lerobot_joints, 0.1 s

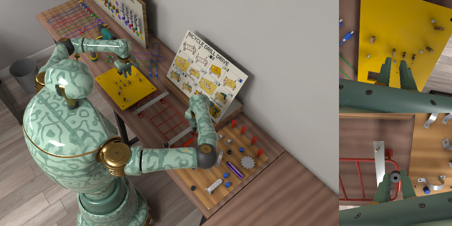R joints 96 47 -102 98 118 -95 71, 486 -249 107, -2 0 -100, 16 -99 0, 21. L joints 77 51 -76 103 115 -112 -8, 472 261 110, 0 0 -100, -100 9 0, 18. Torso joints 364. Base. Camera -129 -698 1349, 39 40 -83, 72 -70 0
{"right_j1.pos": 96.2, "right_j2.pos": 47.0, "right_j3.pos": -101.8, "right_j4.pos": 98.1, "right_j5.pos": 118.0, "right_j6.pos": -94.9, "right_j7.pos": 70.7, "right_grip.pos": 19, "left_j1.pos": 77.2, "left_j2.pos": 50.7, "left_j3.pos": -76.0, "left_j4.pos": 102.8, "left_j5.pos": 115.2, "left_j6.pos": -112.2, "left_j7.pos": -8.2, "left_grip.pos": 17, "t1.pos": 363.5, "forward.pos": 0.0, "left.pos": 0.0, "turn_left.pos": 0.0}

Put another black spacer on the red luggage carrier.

{"right_j1.pos": 95.6, "right_j2.pos": 38.9, "right_j3.pos": -100.4, "right_j4.pos": 87.0, "right_j5.pos": 119.7, "right_j6.pos": -95.6, "right_j7.pos": 67.9, "right_grip.pos": 11, "left_j1.pos": 77.2, "left_j2.pos": 50.7, "left_j3.pos": -76.0, "left_j4.pos": 102.9, "left_j5.pos": 115.2, "left_j6.pos": -112.1, "left_j7.pos": -8.2, "left_grip.pos": 17, "t1.pos": 363.5, "forward.pos": 0.0, "left.pos": -0.2, "turn_left.pos": 0.0}
